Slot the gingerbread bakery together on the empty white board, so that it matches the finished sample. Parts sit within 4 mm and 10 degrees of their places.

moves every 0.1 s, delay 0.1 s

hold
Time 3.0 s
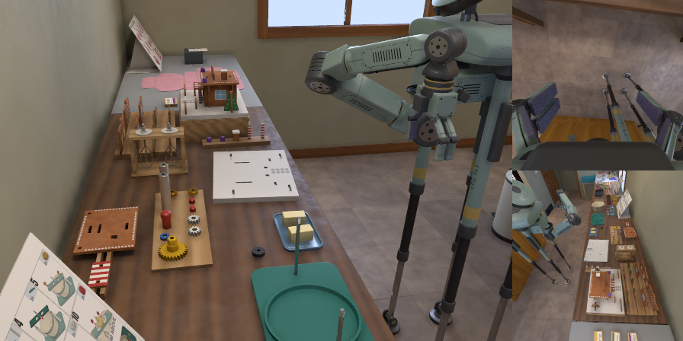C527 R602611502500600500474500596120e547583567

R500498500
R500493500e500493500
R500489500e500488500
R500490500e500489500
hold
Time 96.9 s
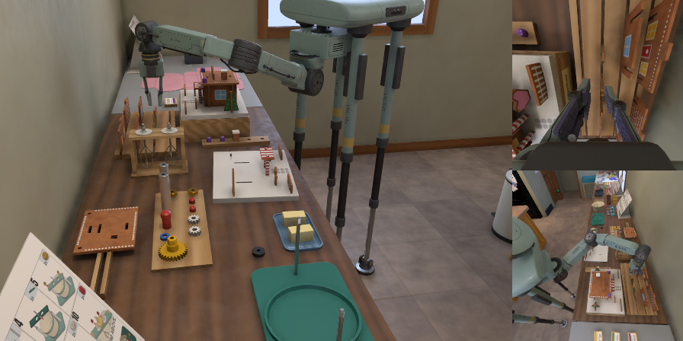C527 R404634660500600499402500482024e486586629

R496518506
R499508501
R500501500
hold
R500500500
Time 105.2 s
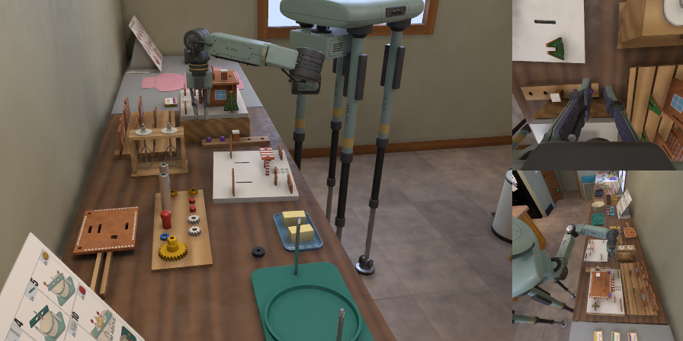C527 R448632626500600499401500487021e531585605

R452500526500498501500
R452502525
R453504524500498501500
R453506525
R454509525500498501500
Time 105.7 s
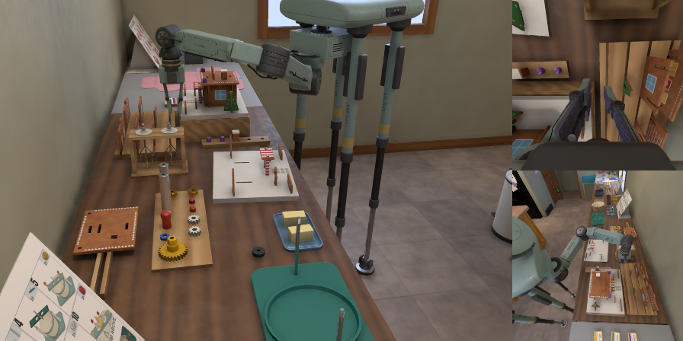C527 R423633639500600500401500484021e506586614

R457513523
R464516518
R475520513500499501500
R487521506
R495515501
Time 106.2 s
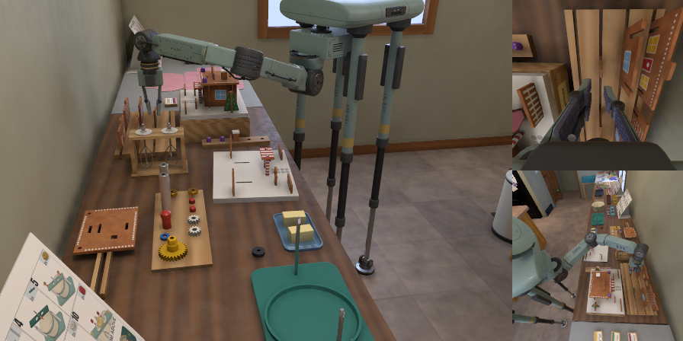C527 R405640649500600500402500482021e490591623

R499506500
hold
hold
R500513499499501500500
R500526500
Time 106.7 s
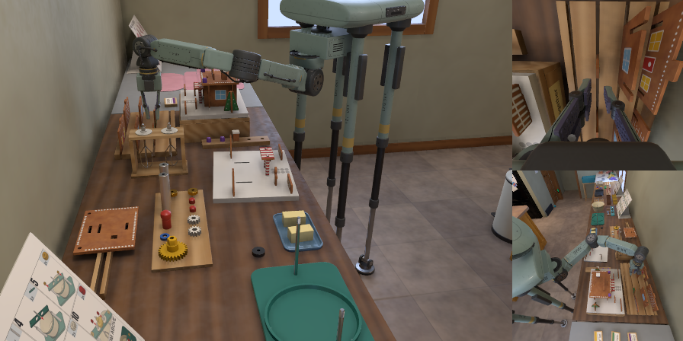C527 R404643649499600499402499482021e490592622

R500534500500501500500
R500534500
R500528499
R500522500
R500512500
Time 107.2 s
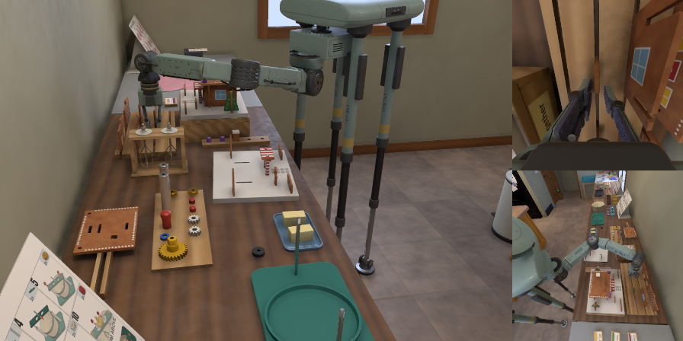C527 R404659649500600499401499483021e490599620

hold
hold
R500500500500500500479
hold
hold
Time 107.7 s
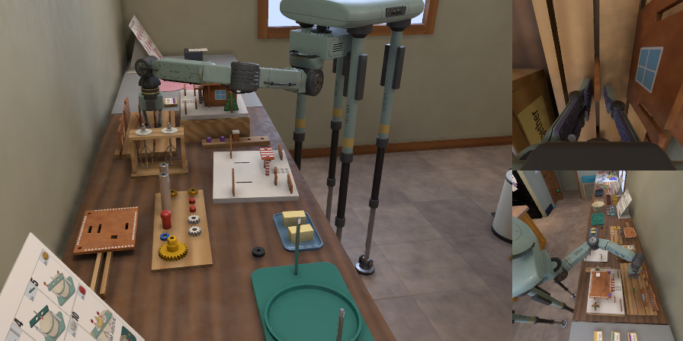C527 R404661649500600499401499483017e490600620

hold
hold
hold
hold
hold
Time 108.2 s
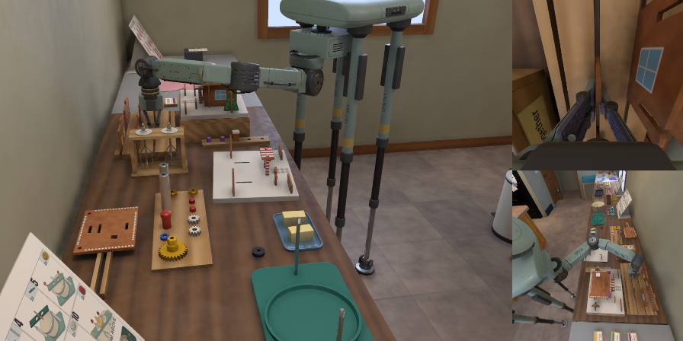C527 R404661649500600499401500483004e490600620

hold
hold
R500485500
R500470499
R502456496500499500500
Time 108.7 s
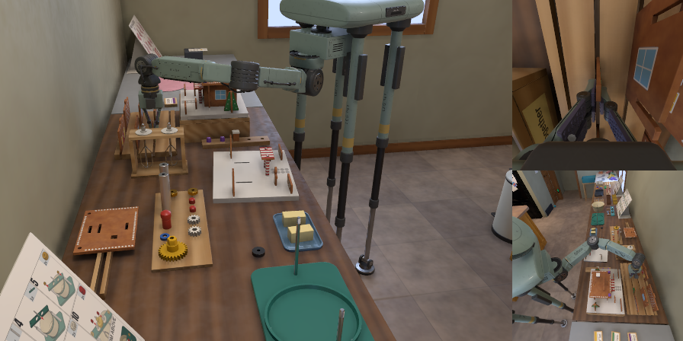C527 R404655649500600499401499483003e490597620

R505451493500497500500
R511450485500494500500
R516454478500491500500
R520458470500488500500
R523465466500486499500
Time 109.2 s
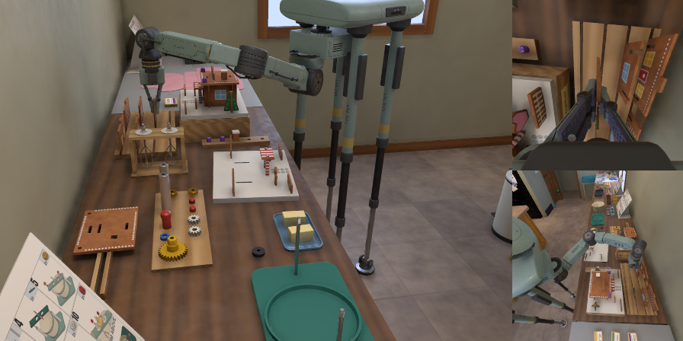C527 R410631640499600499404498471003e497586619

R526472461500484499500
R528477459500483499500
R530481457500482500500
R530485457500483500500
R531489456499482499500e531490491
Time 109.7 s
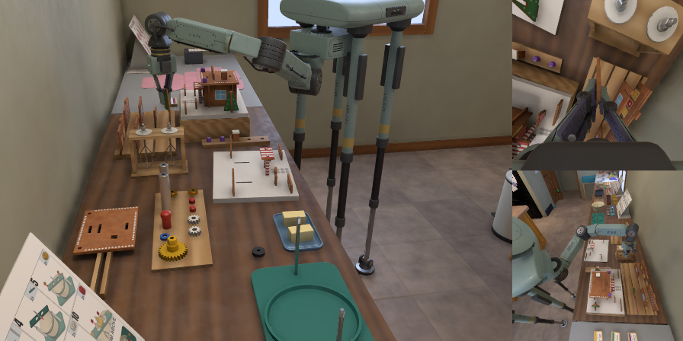C527 R425619619499600499417499444003e513580613

R531492455500482499500e530492492
R531494454500481499500
R531496455500482500500
R531499455499482500500
R531501455499482500500
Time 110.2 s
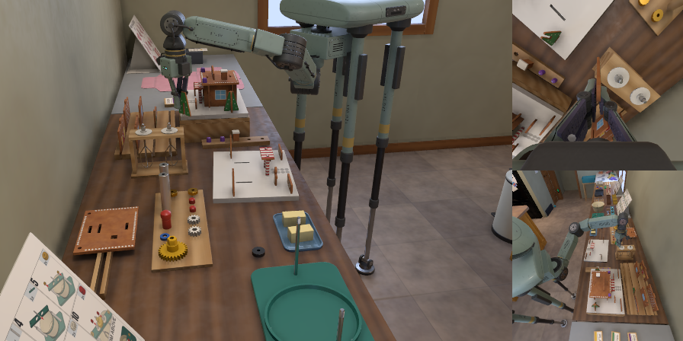C527 R441617596500600499439499420003e528577609

R531502454500481499500
R531504455500481499500
R531506455500482500500
R532508454499482500500
R531510455500482500500
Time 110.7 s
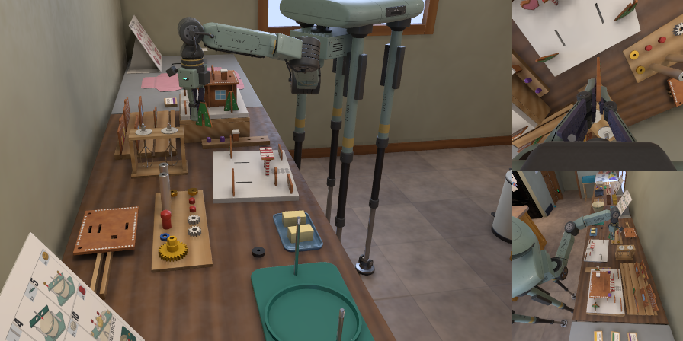C527 R458619573500600499469499405003e539579606

R530512456500482500500
R530515456499482500500
R529517458499483500500
R527522461499484499500
R523525467500486499500
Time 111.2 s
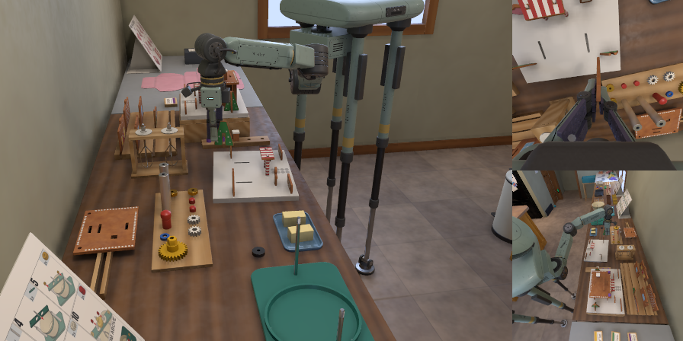C527 R473627551501600500500500400003e544585604

R515527478499491500500
R507525489499495500500
R502514497
hold
R500500500
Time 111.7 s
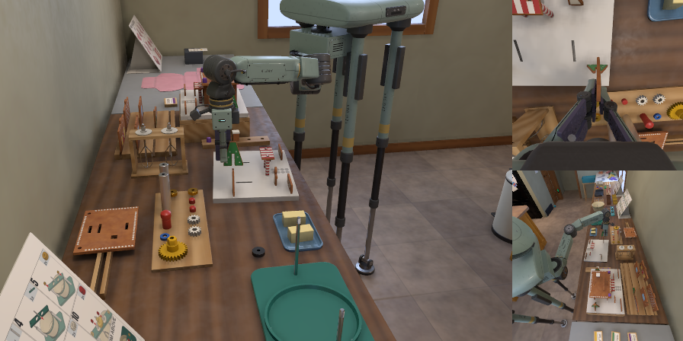C527 R477637545501600499509499400003e546589602

hold
R500501500
R499506500501501500500
R499513501501502500500
R499518501
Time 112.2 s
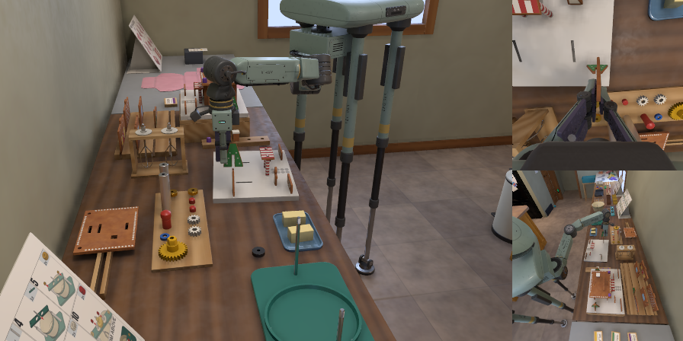C527 R477639545501600500508500400003e546591601

R501519500
R501519500
R500517500
R499511500
hold
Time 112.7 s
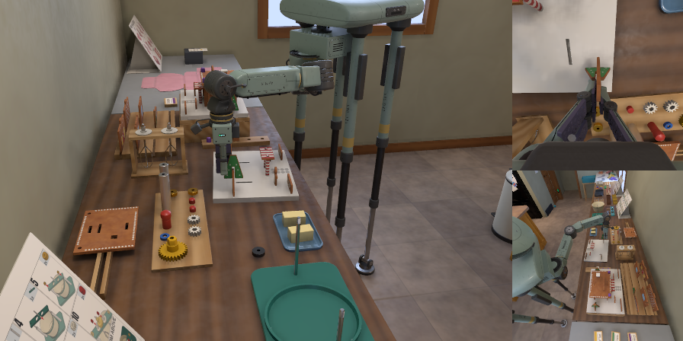C527 R477648545501600500507500400003e547594600

R500500500
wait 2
R500500500
R500501500
R500503500
R500505500
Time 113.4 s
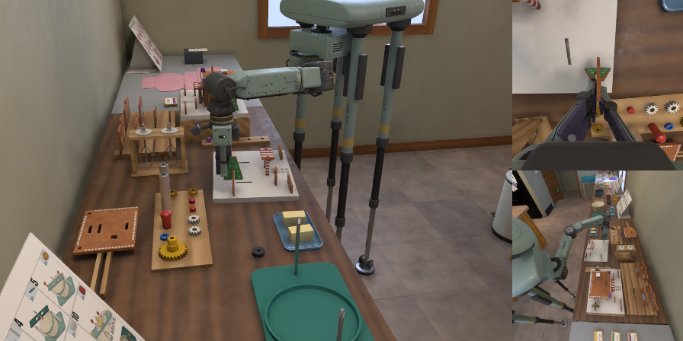C527 R477648545501600500507500400003e548595600

R500506500
R500506500
R500506500
R500506500
R500506500
